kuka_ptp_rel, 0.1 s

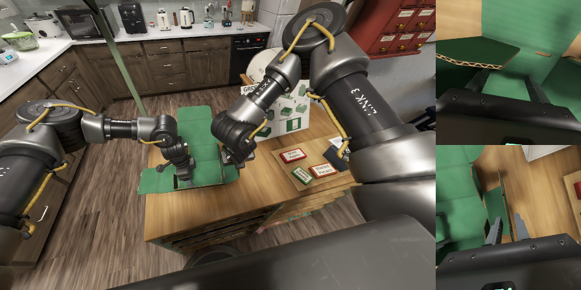R joints 111 5 -125 131 -72 -19 33, 465 -159 951, 37 -17 -91, -4 -99 16, 26. L joints 89 10 -110 99 -62 -4 85, 487 41 856, -1 -13 -99, 100 -5 0, 75. Torso joints 756. Base. Head -11 49. Camera 147 -15 1450, 64 -13 -76, -20 -98 0

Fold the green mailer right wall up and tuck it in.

L: GRIP(75.6)
